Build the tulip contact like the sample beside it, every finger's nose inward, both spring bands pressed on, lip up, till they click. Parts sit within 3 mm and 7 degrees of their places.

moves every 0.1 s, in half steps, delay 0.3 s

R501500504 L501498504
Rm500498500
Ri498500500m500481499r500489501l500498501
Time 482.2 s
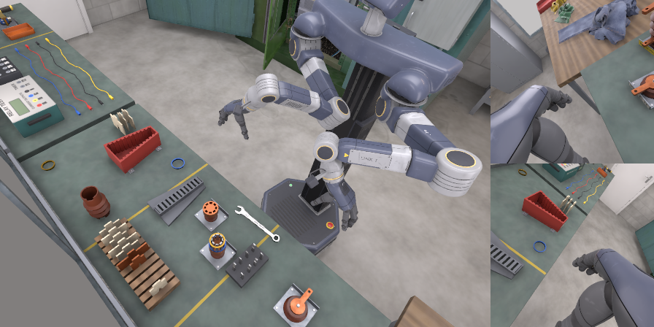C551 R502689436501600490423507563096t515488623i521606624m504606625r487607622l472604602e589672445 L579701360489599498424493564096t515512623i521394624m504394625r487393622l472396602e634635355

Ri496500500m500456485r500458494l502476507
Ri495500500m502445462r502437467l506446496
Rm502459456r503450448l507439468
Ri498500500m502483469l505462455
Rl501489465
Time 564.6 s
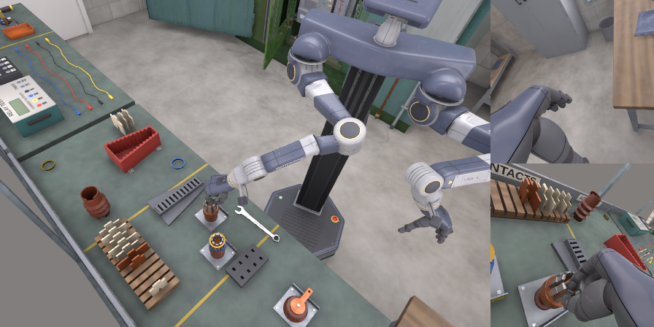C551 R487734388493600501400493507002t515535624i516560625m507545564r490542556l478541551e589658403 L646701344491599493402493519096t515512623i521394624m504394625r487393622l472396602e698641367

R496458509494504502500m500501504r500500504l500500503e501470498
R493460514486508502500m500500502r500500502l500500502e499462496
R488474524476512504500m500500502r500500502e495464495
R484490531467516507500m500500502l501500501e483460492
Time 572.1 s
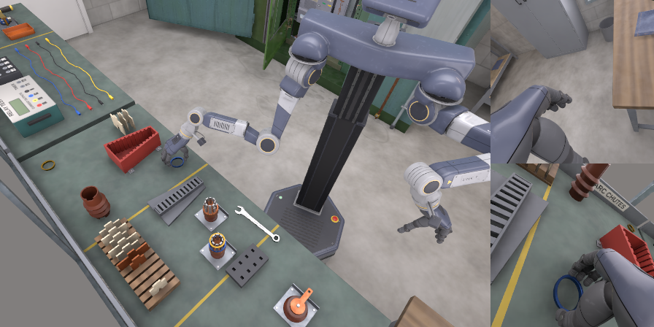C551 R443755451499600500412499452054t515514624i521582625m504584625r487580622l472582609e538714448 L646701344491599493402493519096t515512623i521394624m504394625r487393622l472396602e698641367

R548464425500484500500
R553464420500482500500
R556462417499480498500
R556462417499480498500
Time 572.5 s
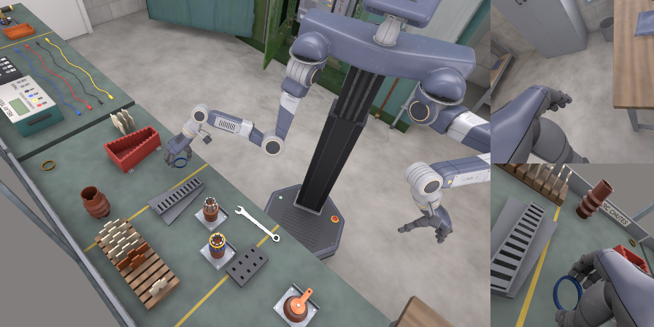C551 R451745439499600499417498444053t515513625i521581625m504582625r488575622l472577609e545715446 L646701345491599492402493519096t515512623i521394624m504394625r487393622l472396602e698641367

R554462417500482500500
R554462417500482500500
R554462417499480498500
R554464417499480498500e512490474
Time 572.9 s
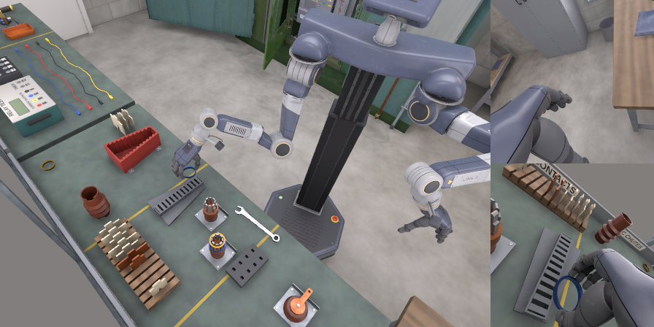C551 R462736421499600499426499433053t515513624i521581625m504582625r488575622l472577609e551716445 L646701344491599493402493519096t515512623i521394624m504394625r487393622l472396602e698641367

R551468420498482501500
R547478427498484501500
R541484437499486498500
R531490454499488498500
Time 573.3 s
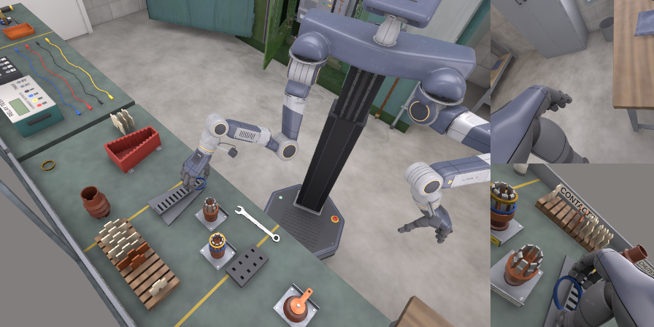C551 R474729402499600500437499423053t515513624i521581625m504582625r488575622l472577609e554715441 L646701344491599492402493519096t515512623i521394624m504394625r487393622l472396602e698641367

R521496470500492500500
R512504482500496500500
R506510492
R502508499
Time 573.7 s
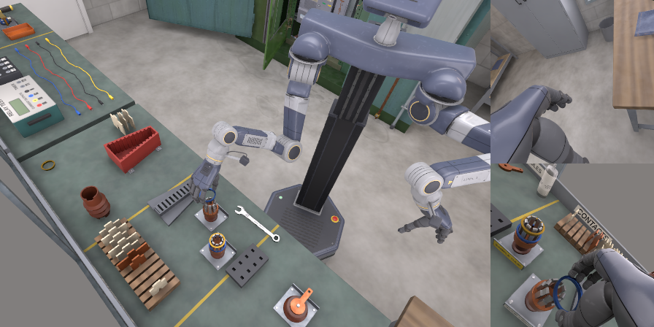C551 R482726389499600499445499417053t515513624i521581625m504582625r488575622l472577609e555714439 L646701344491599493402493519096t515512623i521394624m504394625r487393622l472396602e698641367

hold
hold
hold
hold
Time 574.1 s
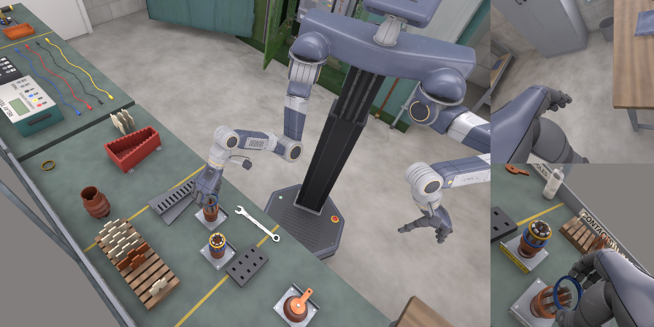C551 R484727387500600499446499416053t515513624i521581625m504582625r488575622l472577609e556714439 L646701344491599493402493519096t515512623i521394624m504394625r487393622l472396602e698641367

R499500504
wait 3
R502500501502500508500
R507504502507500519500
R509506502508500521500
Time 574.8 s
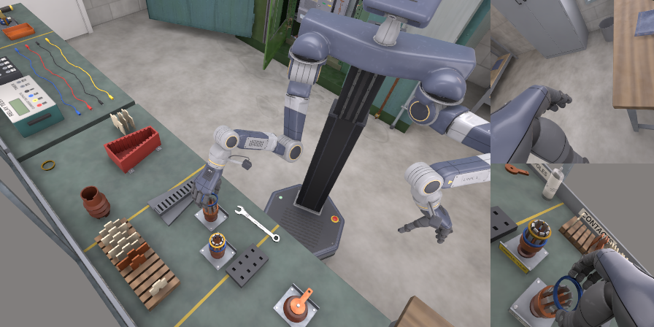C551 R484728388500600499446499416053t515513624i521581625m504582625r488575622l472577609e556714440 L646701344491599493402493519096t515512623i521394624m504394625r487393622l472396602e698641367

R504508501505500511500
R501510502
R499510502
R499510502
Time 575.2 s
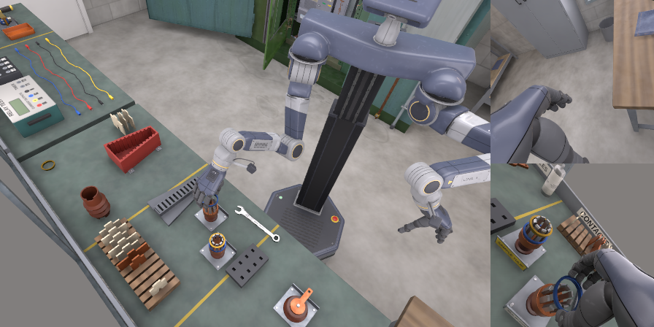C551 R484729388488599504446497416053t515513624i521581625m504582625r488575622l472577609e559717444 L646701344491599493402493519096t515512623i521394624m504394625r487393622l472396602e698641367

R501510502
R501510502
R501508502
R501508504
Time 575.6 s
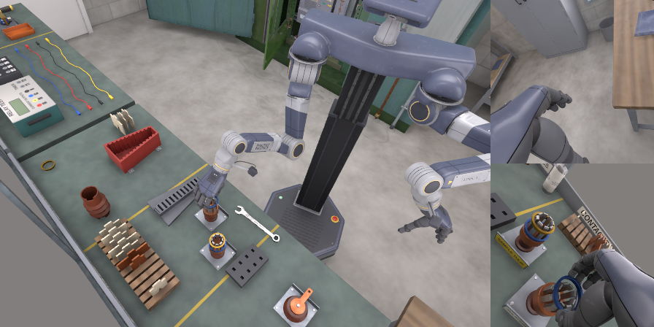C551 R484731388488599504446497416053t515513624i521581625m504582625r488575622l472577609e559717445 L646701344491599493402493519096t515512623i521394624m504394625r487393622l472396602e698641367

R501510504
R501510502
R501510502
R501510502
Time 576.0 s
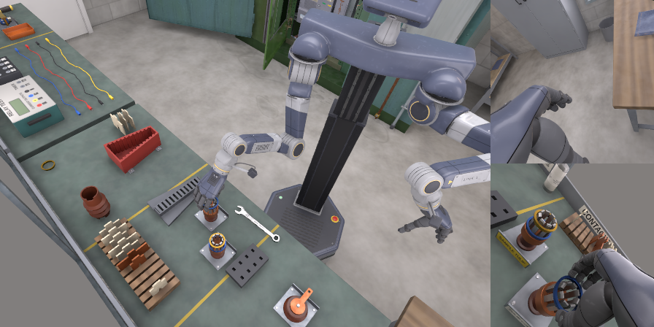C551 R484733388488599504446497416053t515513624i521581625m504582625r488575622l472577609e560718447 L646701344491599493402493519096t515512623i521394624m504394625r487393622l472396602e698641367

R501508502
R501508502
R501510502
R501510502
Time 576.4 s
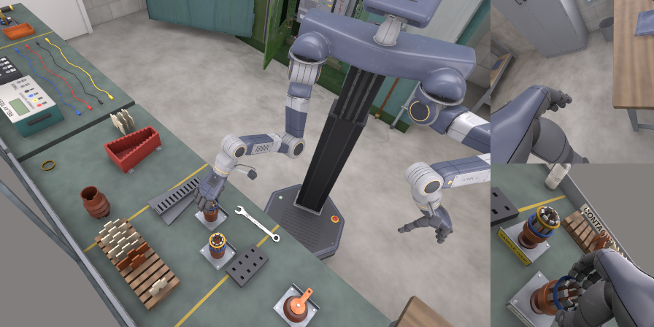C551 R484736388488599504446497416053t515513624i521581625m504582625r488575622l472577609e560718448 L646701344491599493402493519096t515512623i521394624m504394625r487393622l472396602e698641367

R501508502
R501508502
R501510502
R501510502
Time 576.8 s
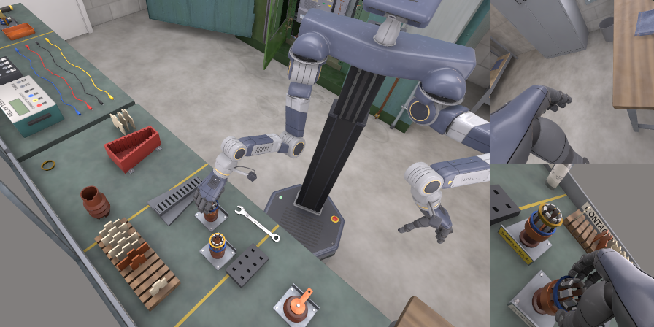C551 R484738388488599504446497416053t515513624i521581625m504582625r488575622l472577609e560718449 L646701344491599493402493519096t515512623i521394624m504394625r487393622l472396602e698641367

R501510502
R501506502
R499502502
hold
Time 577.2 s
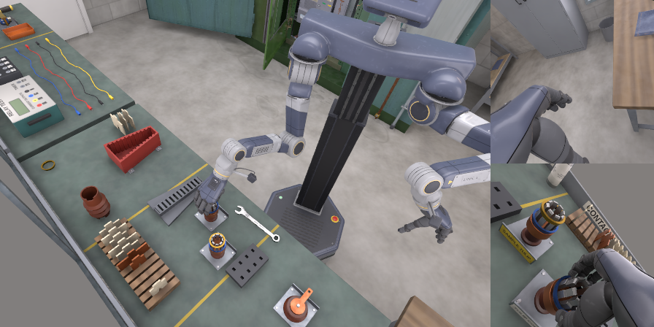C551 R484740388488599504446497416053t515513624i521581625m504582625r488575622l472577609e560719450 L646701344491599493402493519096t515512623i521394624m504394625r487393622l472396602e698641367

hold
hold
Rt500513498i500491499
Rt500506500i500496500m501497500
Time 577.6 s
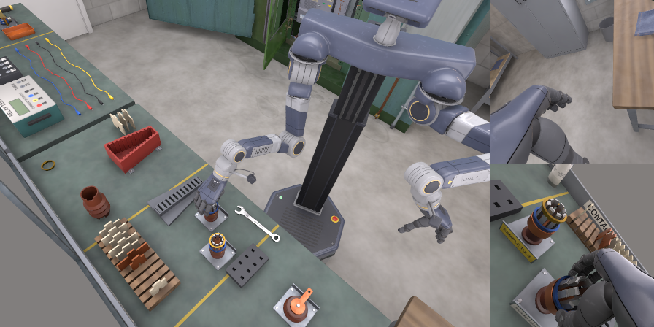C551 R484741388488599504446497416053t515513624i521581625m503582625r488575622l472577609e561719450 L646701344491599493402493519096t515512623i521394624m504394625r487393622l472396602e698641367

Rt501500500i500501500m500501500
Rt500499500i500502500m500502500r500502500l500502500
Rt500498500i500503500m500503500r500504500l500504500
Rt500496500i500504500m500504500r500505500l500505500
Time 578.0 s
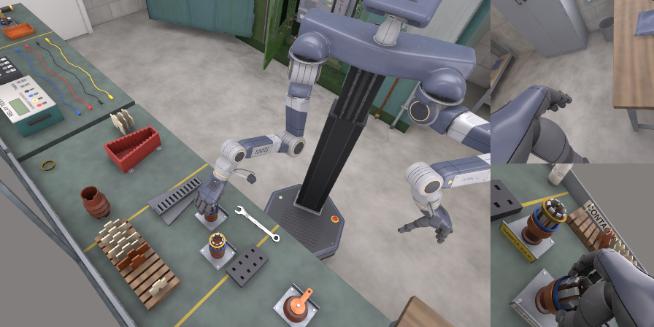C551 R484741388488599504446497416054t514513624i521581626m504582626r488575622l472577609e561719450 L646701344491599493402493519096t515512623i521394624m504394625r487393622l472396602e698641367

Rt500494500i500505500m500505500r500511500l500510500
R501500502i500503500m500502500r500510500l500509500
hold
R501496502t500499500
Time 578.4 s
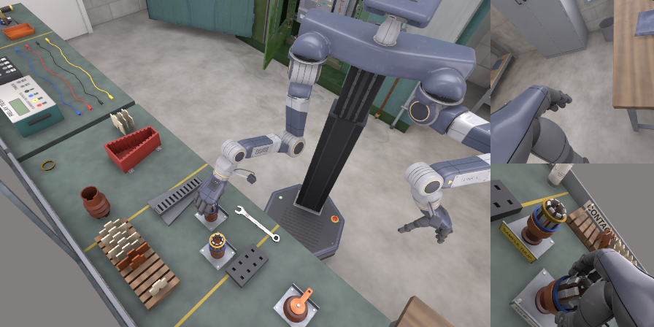C551 R484741388488599504446497416061t515509624i521585626m504586626r487579622l472582609e561719450 L646701344491599493402493519096t515512623i521394624m504394625r487393622l472396602e698641367

R499490502502500499500l501500500
R497488503504500499500
R496488501503500497500
R498492501
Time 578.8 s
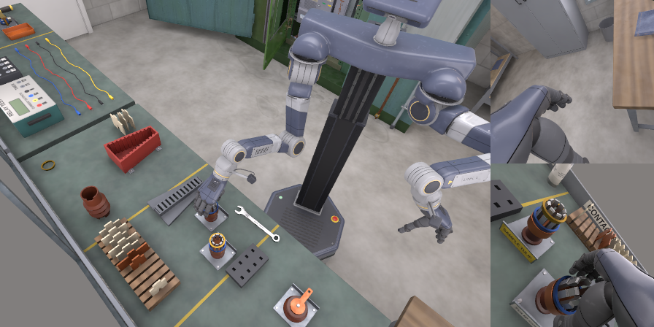C551 R484741388488599504446497416067t515506624i521587626m504588626r487588622l472590609e560719449 L646701344491599493402493519096t515512623i521394624m504394625r487393622l472396602e698641367

hold
hold
R501498502500500500500t500505500i500496500m500495500r500495500l500496500
Rt500512500i500489500m500488500r500488500l500489500
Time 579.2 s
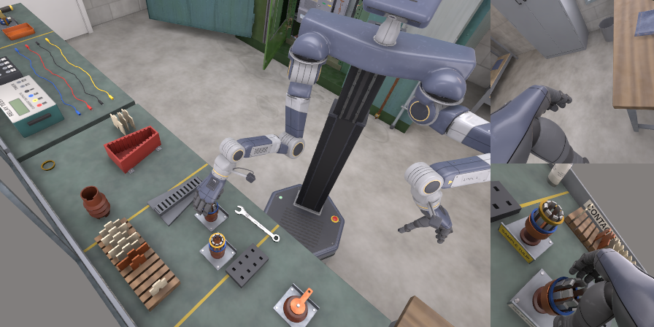C551 R484739388490599506446500416067t515505624i521587626m504587626r487588622l473590609e559718447 L646701344491599493402493519096t515512623i521394624m504394625r487393622l472396602e698641367

Ri500489500m500488500r500488500l500489500
Rt500511500i500488500m500487500r500488500l500489500
Rt500510500i500494500m500494500r500495500l500495500
R499498504t500504500i500494500m500499500r500495500l500496500
Rt500501500i500498500m500498499r500495500l500494500
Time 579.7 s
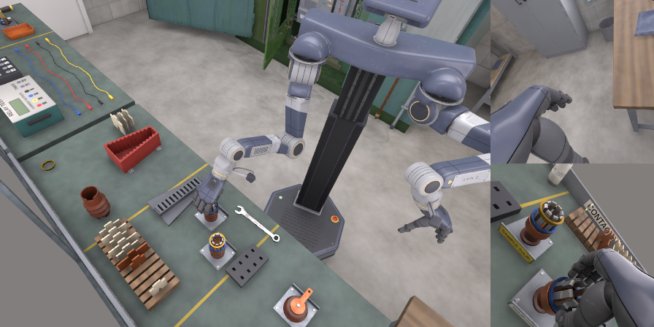C551 R484739388490599507446500416045t515516625i521577626m504576626r487577622l473579609e559718447 L646701344491599493402493519096t515512623i521394624m504394625r487393622l472396602e698641367

Rt501505499i500496499m500495499r500495500l500495500
Rt501511497i499493498m501494498
Rt501513497i499492498
Rt500515497i499491498m500492498r500498500l500498500
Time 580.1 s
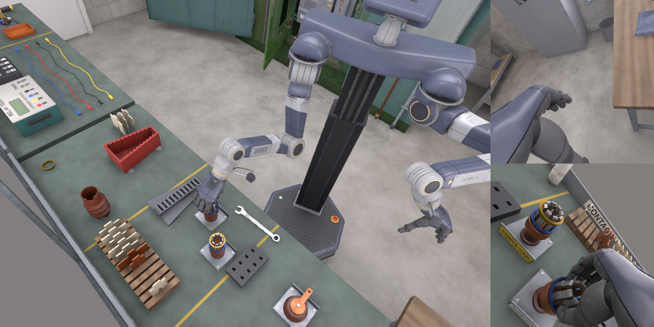C551 R484738388490599506446500416041t515518625i521574626m504574626r487569622l473571609e559718447 L646701344491599493402493519096t515512623i521394624m504394625r487393622l472396602e698641367

Rm500492498r500498500
Ri500491499r500498500l500498500
hold
hold
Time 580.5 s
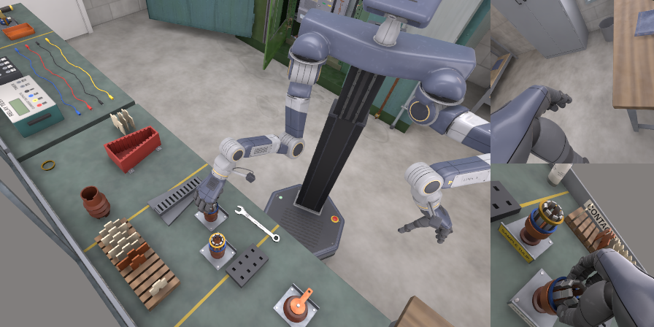C551 R483738388490599507446500416038t516520624i521572625m504573626r487567622l473569609e559718447 L646701344491599493402493519096t515512623i521394624m504394625r487393622l472396602e698641367

hold
Rt499514497
hold
hold
hold
hold
Rt498514497
hold
hold
hold
Ri501491498
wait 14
Rt498514497
hold
hold
hold
hold
hold
hold
hold
hold
hold
R501500502
R501506502
R501510502t497514497
R501516504i500492498
R501520504t498514498
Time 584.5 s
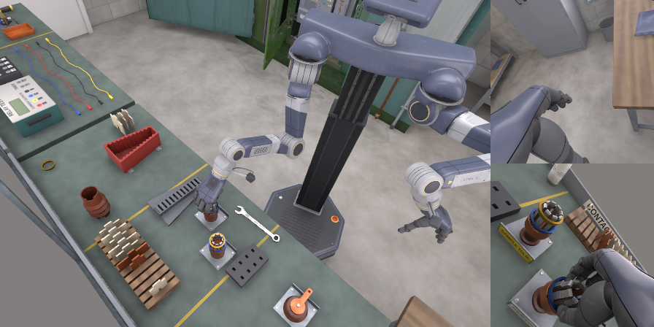C551 R483739388489599506446500416038t515519624i522572625m504573626r488565622l472567609e559718447 L646701344491599493402493519096t515512623i521394624m504394625r487393622l472396602e698641367

R501526504
R501530504
R501534504t502515498i499492499
R502540506
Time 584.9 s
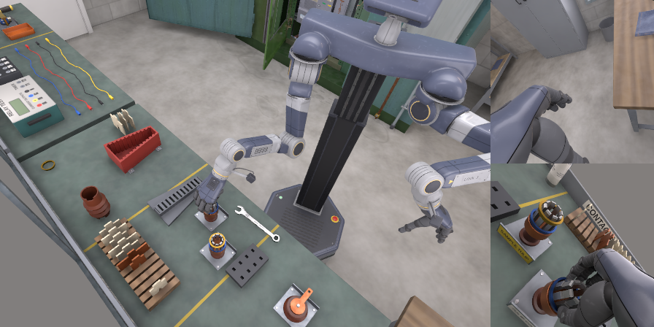C551 R483739387488599505445498416038t514518624i521571625m504572625r488565622l472567609e560718448 L647701345491599492402493519096t515512623i521394624m504394625r487393622l472396602e698641367

R500544506
R500550506
hold
hold
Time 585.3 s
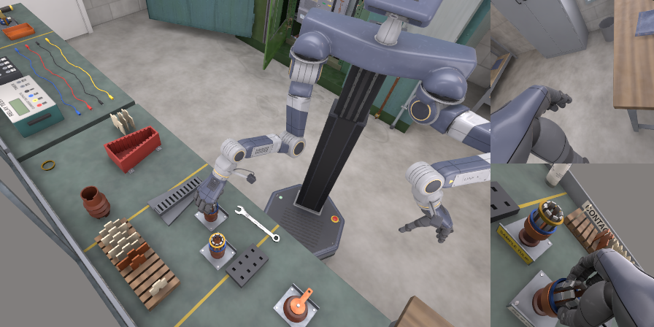C551 R483739387488599504445497416038t513517624i520570624m504571625r488565622l472567609e560718448 L647701345491599492402493519096t515512623i521394624m504394625r487393622l472396602e698641367

hold
hold
hold
hold
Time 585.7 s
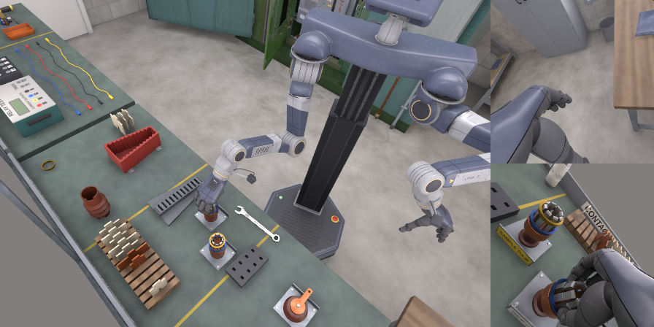C551 R483740387487599503445496416039t513517624i520569624m504571625r488565622l472567609e560718448 L647701345491599492402493519096t515512623i521394624m504394625r487393622l472396602e698641366

hold
hold
hold
hold
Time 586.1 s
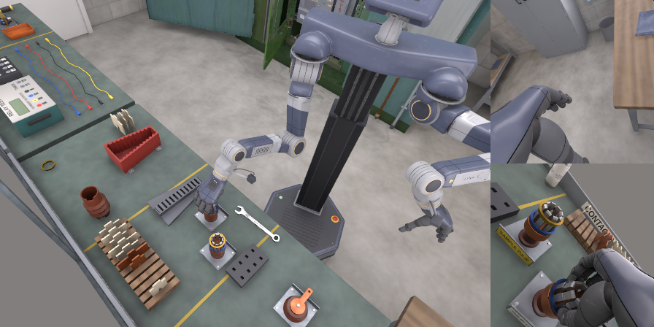C551 R483740387487599503445496416039t513516624i520569624m504571625r488565622l472567609e560718448 L647701345491599492402493519096t515512623i521394624m504394625r487393622l472396602e698641366

R500532508t501510499i500497500m500497500
R500512508t500501500i500499500m500499500e504498491
R500478506t500498500i500501500m500501500r500502500l500502500
R500440508t499497500i500502500m500502500r500503500l500503500
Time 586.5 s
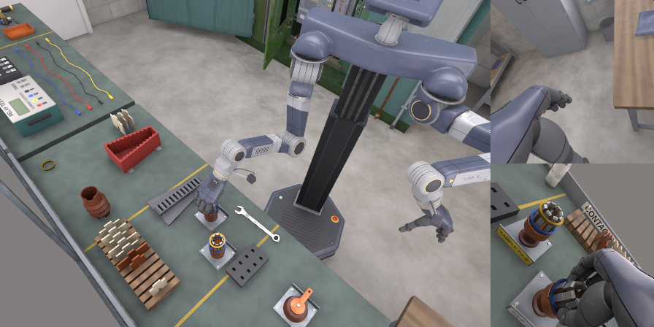C551 R484739387488599504445497416039t513517624i520570624m504571625r488565622l472567609e560718448 L647701345491599492402493519096t515512623i521394624m504394625r487393622l472396602e698641366

R503402512495500495500t499496500i500503500m500503500r500505500l500505500
R507390519487504489500t500496500i500506501m500507500r500509500l500509500
R510392530474508480500t501498500i501506501r500513500l500511500
R511400541463510471500t502500500i501505501m500505500l500510500
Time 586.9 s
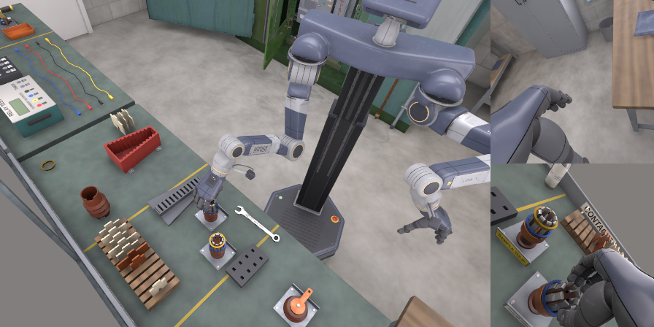C551 R483728388491599505446499416044t513514624i520572624m504574626r487568622l472570609e558716441 L646701344491599493402493519096t515512623i521394624m504394625r487393622l472396602e698641367

R511402547458512466500i501503500
R511406547458512466500t501501500e464458450
R511422541465510470500i500501500
R510440530473508476500
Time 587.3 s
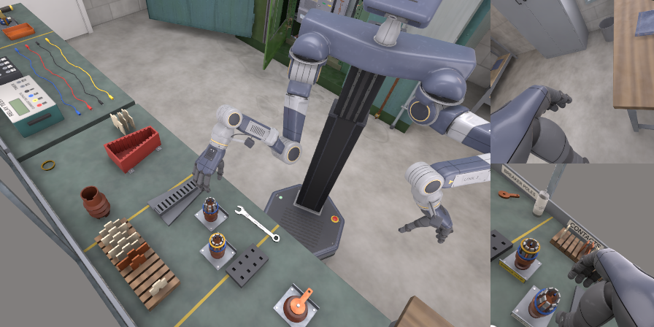C551 R487705395509598480439490422052t515512624i521579625m504580626r487580622l472582610e551710432 L646701344491599493402493519096t515512623i521394624m504394625r487393622l472396602e698641367

R505448526476508481500e467484492
R503448526477506483500e448522551
R506442531471508479500e436542592
R512440536468508473500e447532587
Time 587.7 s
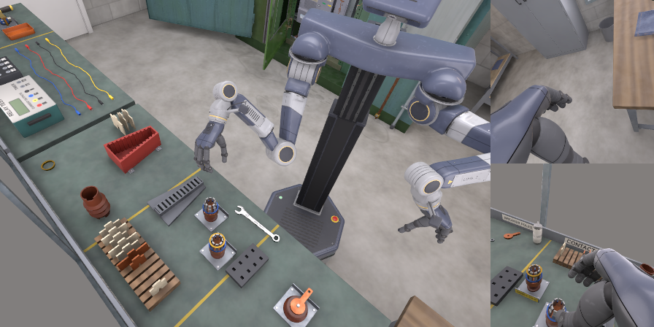C551 R489690401524587458431485429052t515513624i521580625m504581626r487581622l472583610e544703426 L646701344491599493402493519096t515512623i521394624m504394625r487393622l472396602e698641367

R513442532470506475500e462514558
R511452524476506481500e474506536
R509466516484504486500e486502518
R507478511489502490500e492500510
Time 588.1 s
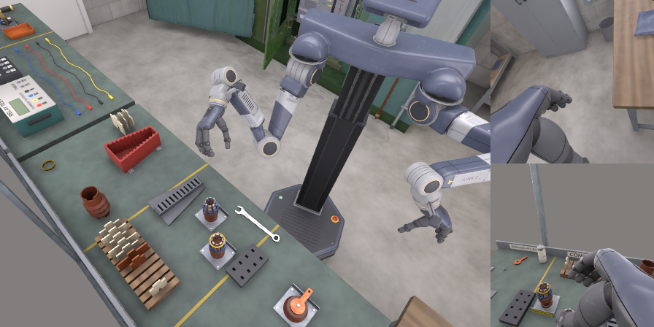C551 R491677407534572439425483437052t515513624i521580625m504581626r487581622l472583610e532709442 L646700345491599492402493519096t515512623i521394624m504394625r487393622l472396602e698641367

R502488506
hold
R501500504
hold
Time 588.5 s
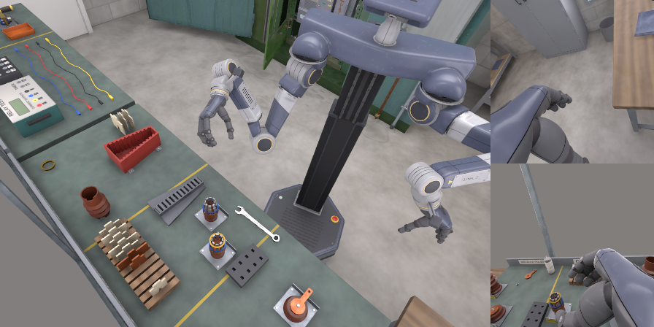C551 R492671409538564433422483440052t515513624i521580625m504581626r487581622l472583610e530709445 L646701344491599493402493519096t515512623i521394624m504394625r487393622l472396602e698641367

hold
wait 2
B499496501
B497490503
B494483506
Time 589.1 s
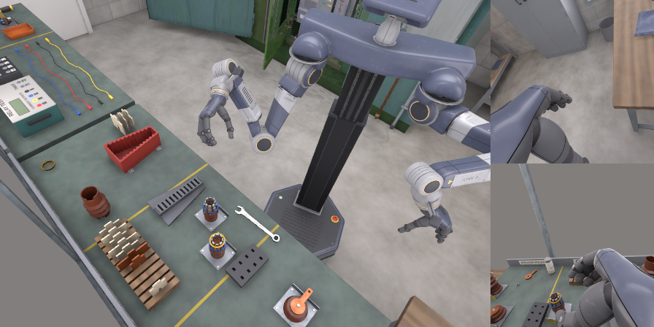C551 R493671409538564433422483440052t515513624i521580625m504581626r487581622l472583610e530709445 L646701344491599493402493519096t515512623i521394624m504394625r487393622l472396602e698641367

B492477509
R494500508 B490470511
B489463513
L497498503 B487457515
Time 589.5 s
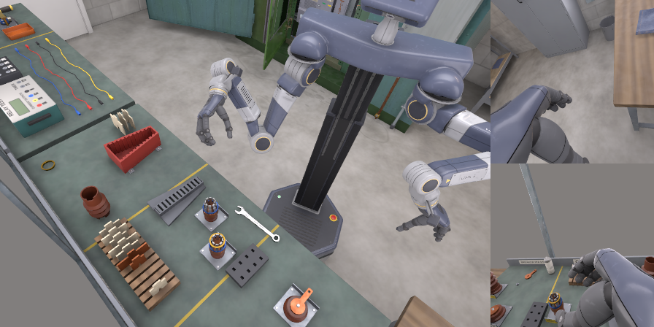C551 R490671410538564434423483439052t515513624i521580625m504581626r487581622l472583610e525709448 L644701348491599493402493517096t515512623i521394624m504394625r487393622l472396602e695641373

B485452517
B484448518
B483444520
B481440521
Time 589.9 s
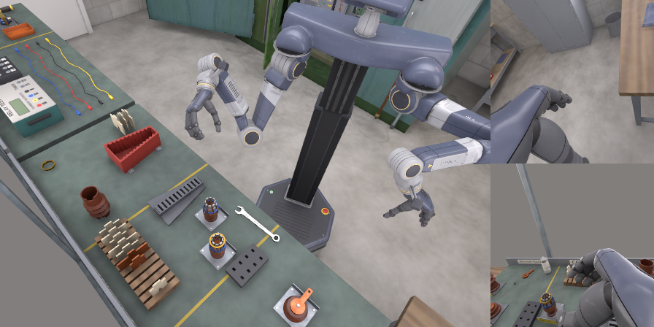C551 R481671416541564435425483436052t515513624i521580625m504581626r487581622l472583610e516709454 L637701359491599492401493514096t515512623i521394624m504394625r487393622l472396602e688641384

B480437523
B480434523
B480433524
B479432524
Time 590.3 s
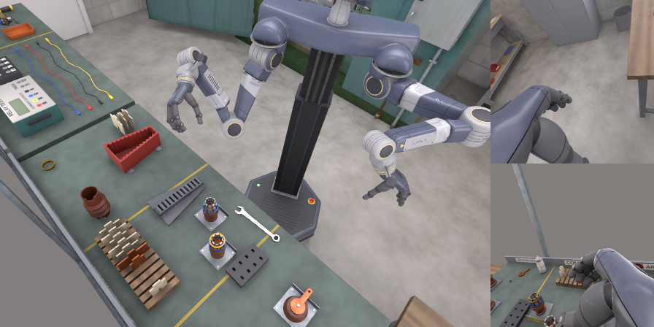C551 R462671426545564438430483431052t515513624i521580625m504581626r487581622l472583610e492709468 L623701380492599492401493507096t515512623i521394624m504394625r487393622l472396602e669641411

B479432525
B480432524
B480433524
B480435523
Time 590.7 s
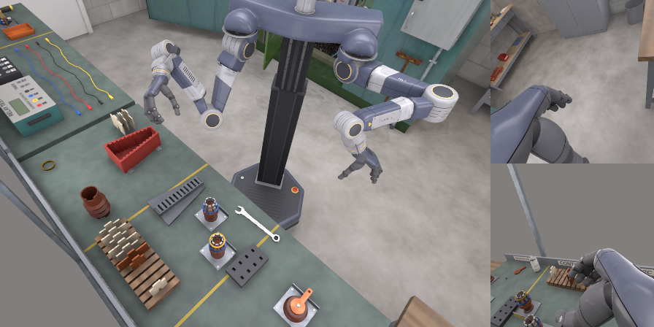C551 R442671434550564441435483426052t515513624i521580625m504581626r487581622l472583610e469709478 L605701400493599491400493500096t515512623i521394624m504394625r487393622l472396602e650641435

B481438522
B482441521
B483445519
B484450518
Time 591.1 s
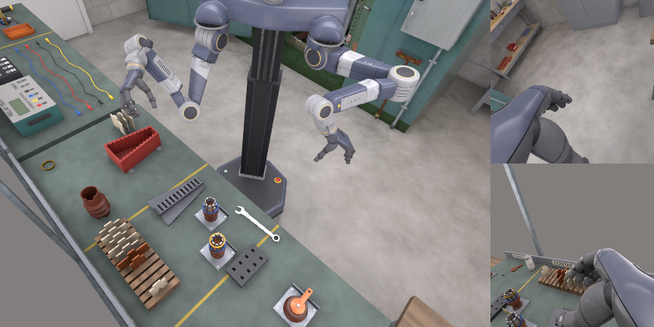C551 R422671441554564445440483422052t515513624i521580625m504581626r487581622l472583610e446709487 L587700419494599490401493493096t515512623i521394624m504394625r487393622l472396602e629641456

B486455516
B488460514
B489466512
B491473510
